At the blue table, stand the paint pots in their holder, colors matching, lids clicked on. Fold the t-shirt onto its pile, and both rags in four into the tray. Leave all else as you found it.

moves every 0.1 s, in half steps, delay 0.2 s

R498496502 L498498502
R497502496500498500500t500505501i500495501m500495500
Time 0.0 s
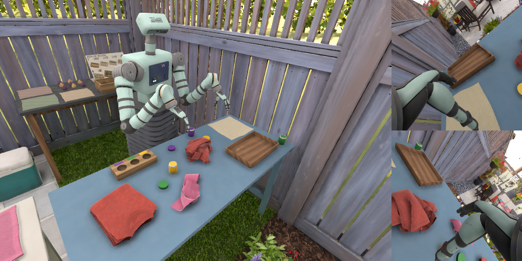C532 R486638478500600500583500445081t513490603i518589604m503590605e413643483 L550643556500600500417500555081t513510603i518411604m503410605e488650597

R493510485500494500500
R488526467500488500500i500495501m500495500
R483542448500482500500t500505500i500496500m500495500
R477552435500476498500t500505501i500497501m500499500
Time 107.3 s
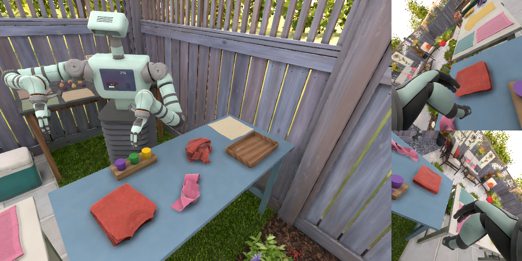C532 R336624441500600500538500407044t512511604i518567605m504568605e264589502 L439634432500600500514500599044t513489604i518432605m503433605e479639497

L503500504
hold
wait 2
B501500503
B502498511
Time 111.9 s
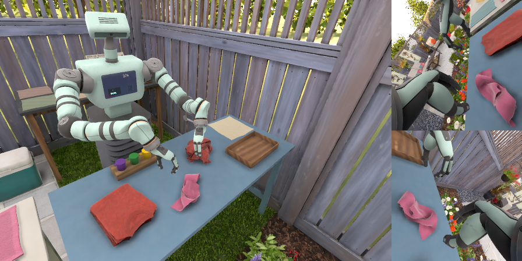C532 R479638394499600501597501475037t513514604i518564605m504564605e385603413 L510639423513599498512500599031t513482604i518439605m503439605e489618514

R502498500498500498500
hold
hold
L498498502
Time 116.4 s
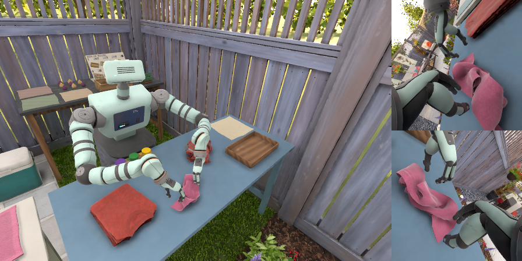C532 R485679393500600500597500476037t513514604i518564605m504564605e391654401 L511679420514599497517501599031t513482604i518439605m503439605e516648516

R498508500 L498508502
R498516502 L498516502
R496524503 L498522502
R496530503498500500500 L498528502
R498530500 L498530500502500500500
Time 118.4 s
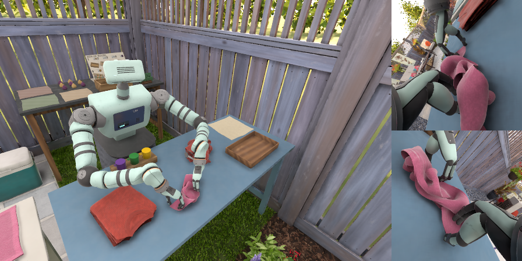C532 R484692393500600500597500476030t513518605i518560605m504560605e389660403 L511692420514599497517500599025t513479604i518441605m503442605e514654517

Ri500494500m500495500 Lt500497500i500504500m500504500
Rt500505500i500494500m500495500 Lt500497500i500504500m500504500
Rt500506500i500494500m500495500 Lt500496500i500504500m500505500
Rt500506500i500494500m500495500 Li500505500m500505500
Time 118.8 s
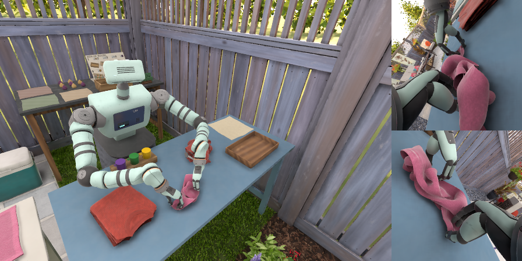C532 R484692393500600500597500476018t513523605i518555606m504555605e389660403 L511692420514599497517500599017t513475604i517444605m503447605e514654517

Rt500506500i500494500m500495500 Lt499496500i500505500m500505500
Rt500506500i500493500m500495500 Lt499496500i500505500m500505500
Rt499506499i500493499m500495500 Lt500496500i500505500m500505500
Rt499506500i500492499m500495500 Lt500496500i500505500m500505500
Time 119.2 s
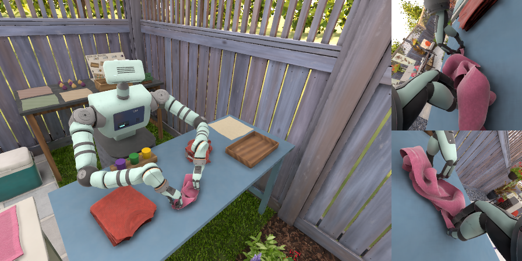C532 R484692393500600500597500476006t513530605i518548606m504549605e389660403 L511691420514599497517500599008t513471604i517449605m503452605e514654517

Rt500507500i500493498m500495500 Lt500496500i500505500m500505500
Rm500494499 Lt500496500i501506500m500505500
Rt500503498i499497499m500493499 Lt500495500i501506499m500505500
Rt501512497i499492497m500495498 Lt500493499i500507498
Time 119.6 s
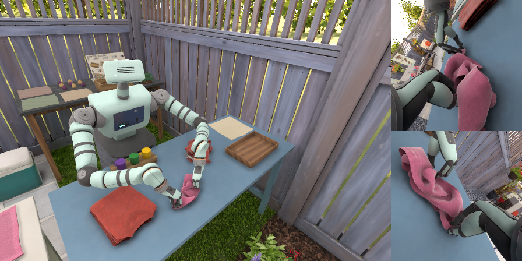C532 R484691393500600500597500476000t512532606i518543606m504545606e389660403 L511691420514599497517500599000t513467605i517454606m503457606e514654517

Rt502521494i498487495m500493497 Lt500493498i499505498m501503498
Rt503529489i497484492m501492495 Lt501484494i498510496m501506496
Rt503530488i496484492m501491495 Lt503477490i498515494m501509495
Lt503475489i498516493
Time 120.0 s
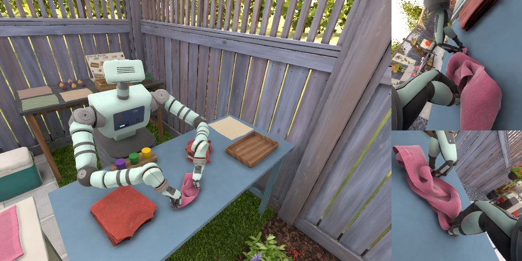C532 R484691393500600499597500476000t513532606i519541605m503542606e389660403 L511691420514599497517500599000t512468606i518456606m503460606e514654517

hold
hold
hold
Lm498509495
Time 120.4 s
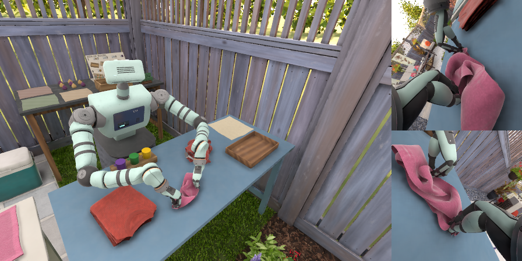C532 R484691393500600500597500476000t513534606i520542606m502540605e389660403 L511691420514599497517500599000t513467605i519458605m506460606e514654517

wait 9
L498498500
R498494502 L498494502
R498486502 L498486502
R496472503 L496472503
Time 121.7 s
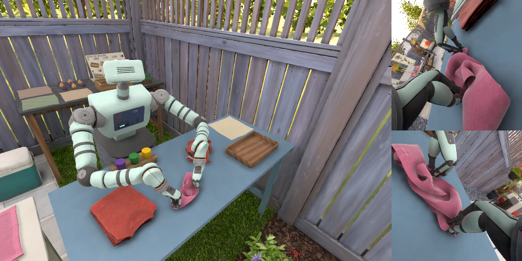C532 R484691393500600500597500476000t513534606i520542606m502540605e389660403 L511691420514599498517500599000t513467605i520459605m505461606e514654517

R495460505 L495460505
R491456508 L495456509
R489456506500498500500 L492456512500502502500
R481454509500494500500 L489454516
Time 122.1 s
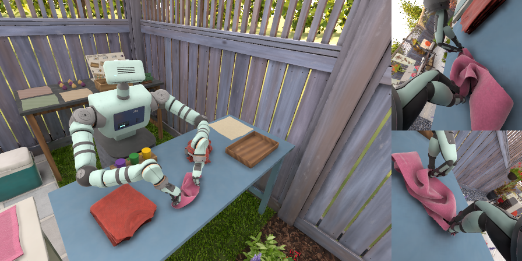C532 R484686393500600499597500476000t513535606i520542606m502540605e389658402 L510686421514599498517500599000t513467605i520459605m505461606e515652517

R472452513500490500500 L485452521501504504500
R463450518500484500500 L480450526501506506500
R457448521502480500500 L477450530503508508500
R453450522502480500500 L473450535503508508500
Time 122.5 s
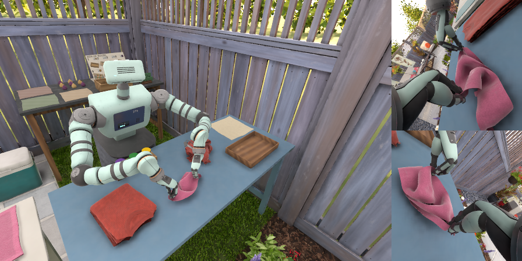C532 R479676396500600499598500482000t513535606i520542606m502540605e386655399 L508676425512599497519500598000t513467605i520459605m505461606e517647519

R453452522500480500500 L473452535501508508500
R453452524500480502500 L473452535501508508500
R453452524502480502500 L473450535503506508500
R453452522502480500500 L475452535503506508500
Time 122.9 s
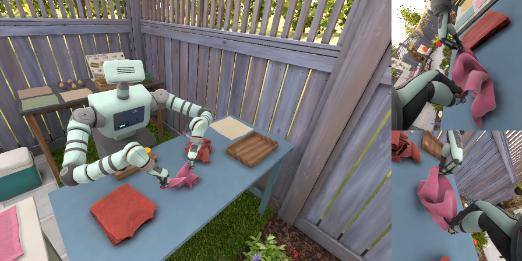C532 R469666400501600499600499497000t513535606i520542606m502540605e379651395 L502666432506600498525500597000t513467605i520459605m505461606e520642523

R457456519502482500500 L477458530503506508500
R468466514500486502500 L484468523501506506500
R479478510500492502500 L489478516501504504500
R491488506
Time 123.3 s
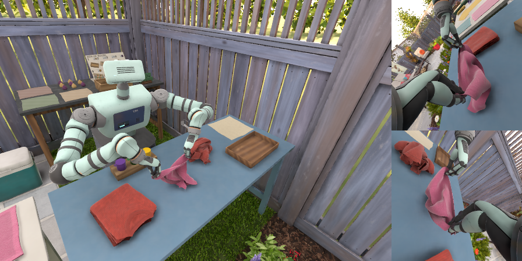C532 R460656404501600500599499510000t513535606i520542606m502540605e372645392 L497656439501600500529500596000t513467605i520459605m505461606e522636527

R496494503502498500500 L498494502
hold
hold
L498498502
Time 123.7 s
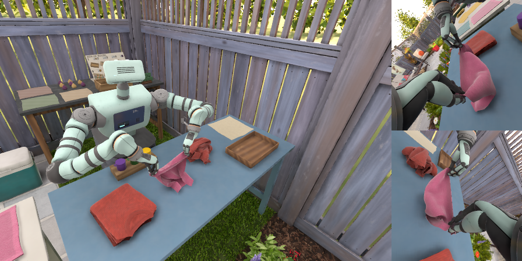C532 R458655405500600500599500513000t513535606i520542606m502540605e371643392 L496655440500600500530500595000t513467605i520459605m505461606e523634528

hold
R498490502 L498490502
R496476503e494466501 L496476503e496472503
R496462503498500500500e487440506 L496462503e491450508
R495450505498500498500e486428511 L497450505e485442509
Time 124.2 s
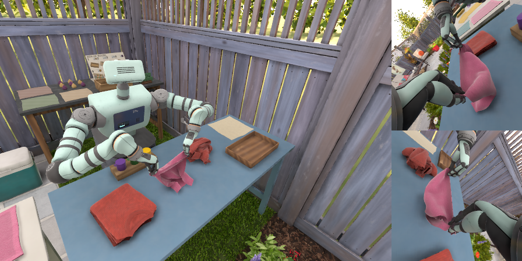C532 R458654405500600500599500513000t513535606i520542606m502540605e371643392 L496654440500600500530500595000t513467605i520459605m505461606e523634528

R495446505e490430512 L497446505e485444505
R498446502e494434513 L498446502498500498500e484444503
R500452500e496440515 L500452500e484448503
R500454500e496442515 L500454500500500500500e484450501
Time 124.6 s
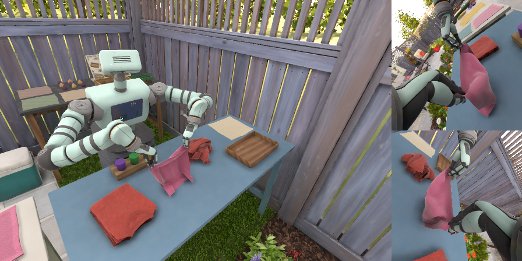C532 R458642406501600499599499513000t513535606i520542606m502540605e367628393 L496642441500600499530500595000t513467605i520459605m505461606e520621530

R500454500e498446514 L498456500e486452500
R498460502e498452514 L498460502e486456500
R498458502e498452514 L498458502e486458500
R498456500e500452514 L498456502e486456498
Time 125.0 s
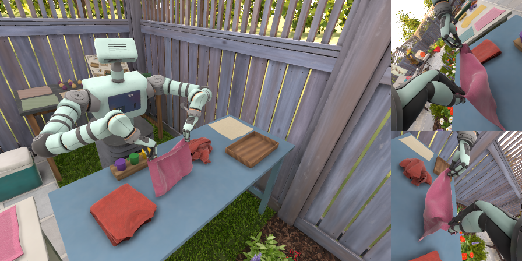C532 R458632406501600500599499513000t513535606i520542606m502540605e366614396 L496633440500600499531501595000t513467605i520459605m505461606e517609532

R500456500e500452512 L500456502e486456498
R500462502e500454512 L498460500e488458498
R498462502e500456512 L498464500e488462498
R498460500e502456512 L500462500e488460498
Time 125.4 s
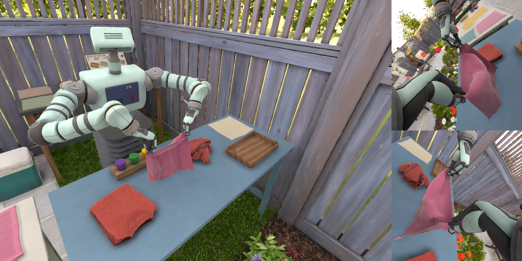C532 R458624406501600500599499513000t513535606i520542606m502540605e365603399 L496623440500600499531501595000t513467605i520459605m505461606e514599532

R500462500e502456512 L500460502500500500500e487460496
R500468500e502460512 L498468502e487464496
R498480500e502470510 L500480500e489476496
L500492500500500502500
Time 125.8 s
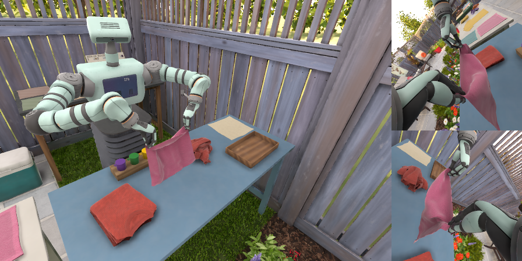C532 R458616405501600500599499513000t513535606i520542606m502540605e365593401 L496616440500600499531501595000t513467605i520459605m505461606e512590533

R500498500
hold
R500494500500500500500 L498494502500500498500
hold
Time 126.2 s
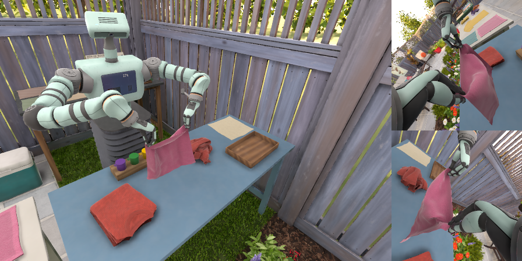C532 R458615405501600500599499513000t513535606i520542606m502540605e364589402 L496615440499600500531500595000t513467605i520459605m505461606e510587533

hold
R497494505500500500500 L498494502
hold
hold
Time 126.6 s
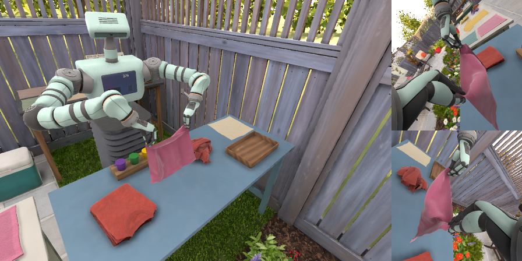C532 R458615405500600500599500513000t513535606i520542606m502540605e364589402 L496615440500600500531500595000t513467605i520459605m505461606e511587533

hold
hold
hold
hold
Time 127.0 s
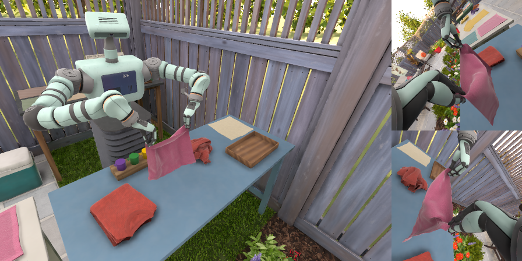C532 R458615405500600500599500513000t513535606i520542606m502540605e365589402 L496615440500600500531500595000t513467605i520459605m505461606e511587533

hold
hold
hold
hold
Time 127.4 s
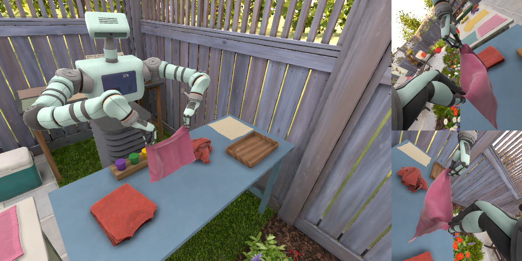C532 R458615405500600500599500513000t513535606i520542606m502540605e364589402 L496615440500600500531500595000t513467605i520459605m505461606e511587533

hold
hold
hold
hold
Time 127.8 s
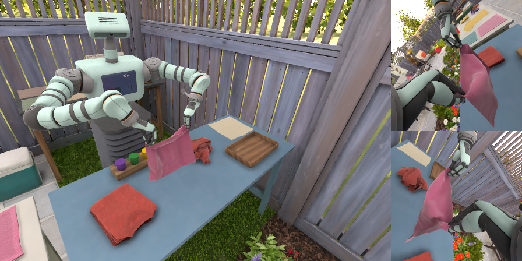C532 R458615405500600500599500513000t513535606i520542606m502540605e364589402 L496615440500600500531500595000t513467605i520459605m505461606e511587533

hold
hold
hold
hold
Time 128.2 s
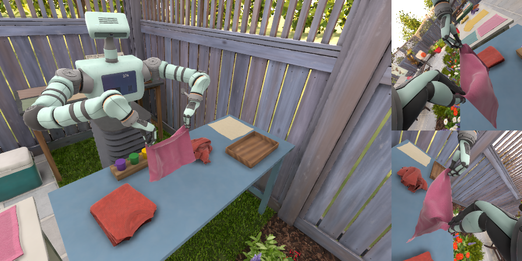C532 R458615405500600500599500513000t513535606i520542606m502540605e364589402 L496615440500600500531500595000t513467605i520459605m505461606e511587533

hold
hold
hold
hold
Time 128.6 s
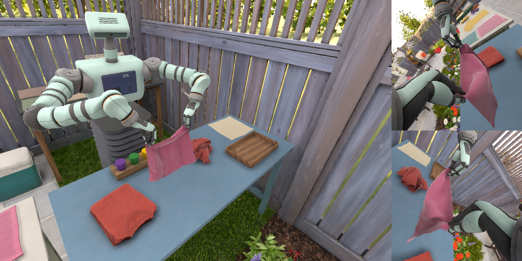C532 R458615405500600500599500513000t513535606i520542606m502540605e364589402 L496615440500600500531500595000t513467605i520459605m505461606e511587533

hold
hold
hold
hold
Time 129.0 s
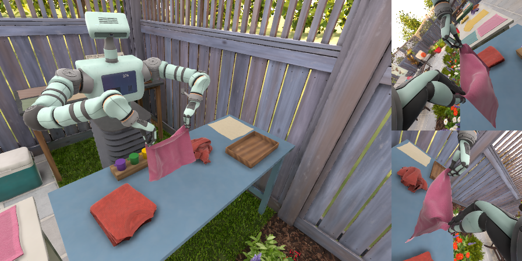C532 R458615405500600500599500513000t513535606i520542606m502540605e364589402 L496615440500600500531500595000t513467605i520459605m505461606e511587533

hold
B500499500
B497493500
B494483500
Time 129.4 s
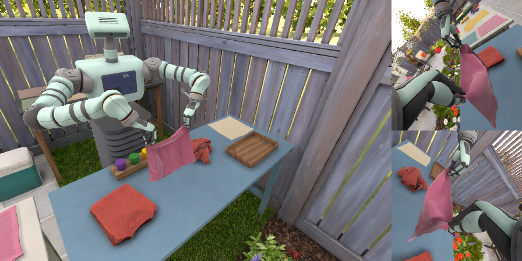C532 R458615405500600500599500513000t513535606i520542606m502540605e364589402 L496615440500600500531500595000t513467605i520459605m505461606e511587533

B490473501
B486463501
B483454500
B480448500
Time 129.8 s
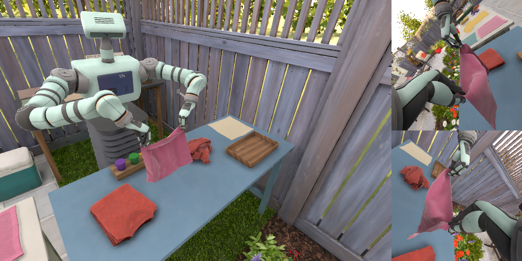C532 R451615403500600500599500513000t513535606i520542606m502540605e358589400 L489615437499600500530501595000t513467605i520459605m505461606e504586530

B478443501
B477440501
B477439501
B477439500
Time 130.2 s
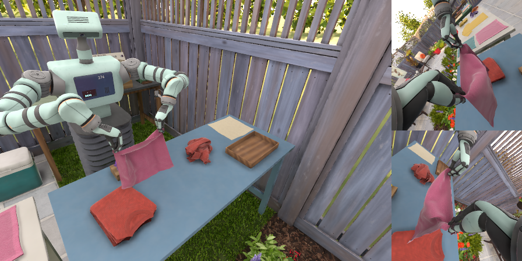C532 R427615393500600500599500514000t513535606i520542606m502540605e336589391 L464615428500600500530500595000t513467605i520459605m505461606e482586522

B479442500
B480446501
B482453501
B485461500
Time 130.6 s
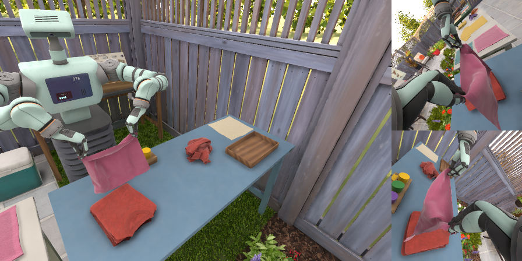C532 R400615383501600500599499514000t513535606i520542606m502540605e310589381 L438614417500600500530500595000t513467605i520459605m505461606e455587512

B489470500
L507500507500500502500 B492480500
B496490500
hold
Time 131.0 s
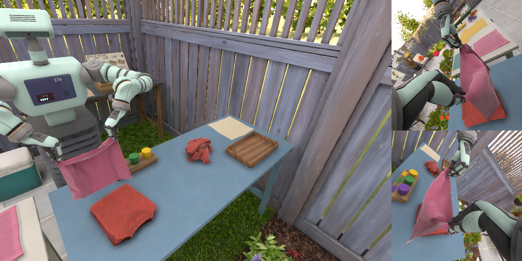C532 R384615377501600500599499514000t513535606i520542606m502540605e293589374 L422614411500600500530500595000t513467605i520459605m505461606e438587505

hold
hold
hold
hold
